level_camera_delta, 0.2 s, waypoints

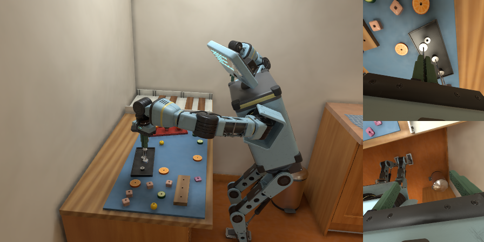R 361 566 1831, 0 100 0, 9 0 100, 110. L -164 711 1156, 0 100 1, -81 -1 59, 3. Base. Camera 1761, 1 45 89, 100 -2 0

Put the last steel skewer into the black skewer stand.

R500500500500501500500 L488513499500500500497 B500500500
